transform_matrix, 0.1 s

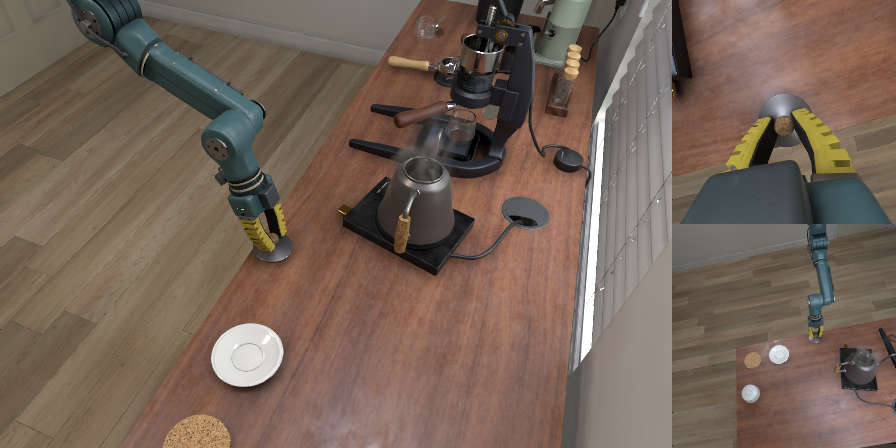R 285 -70 30, 31 -2 -95, -4 -100 1, 21. Base. Camera 650 -652 789, -26 64 -72, 92 39 2
matrix: 0.949 -0.041 0.313 0.285 -0.037 -0.999 -0.019 -0.070 0.314 0.006 -0.949 0.030; gripper: 0.021
base: 0.000 0.000 0.000

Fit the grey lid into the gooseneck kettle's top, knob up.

matrix: 0.949 -0.041 0.314 0.285 -0.037 -0.999 -0.020 -0.070 0.314 0.007 -0.949 0.030; gripper: 0.003
